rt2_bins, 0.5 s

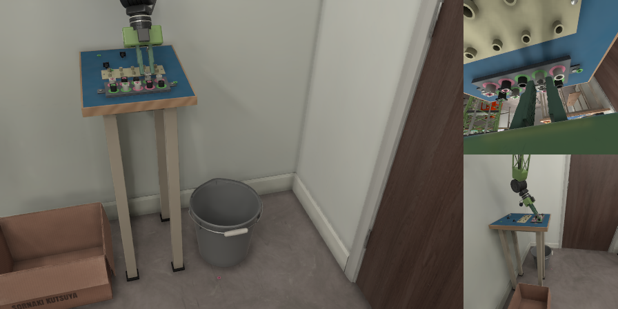R 894 -82 829, -36 -35 -86, 71 -70 0, 19. Camera -46 -848 1401, 73 37 -58, 47 -88 4

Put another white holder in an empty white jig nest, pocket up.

0 128 128 121 128 128 128 172
